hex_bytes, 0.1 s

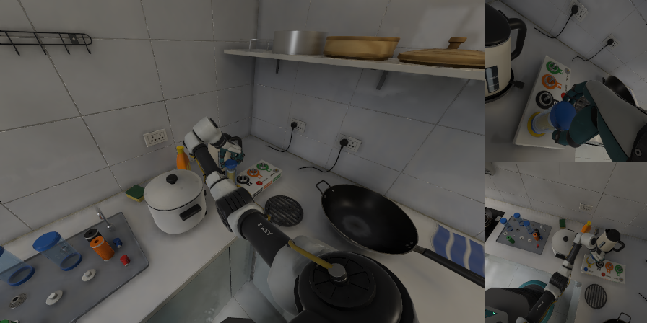R -42 463 634, -1 100 -1, 86 1 50, 57, tips 15 10 124, 23 82 125, 6 82 125, -10 43 56, -22 42 51. Base. Head -45 34. Camera 1465, 1 58 81, 100 -3 0

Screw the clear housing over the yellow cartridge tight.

7FB8017FB8057F75C265E8008008008008008008008008008017F281B7FE7F9812800800800800800
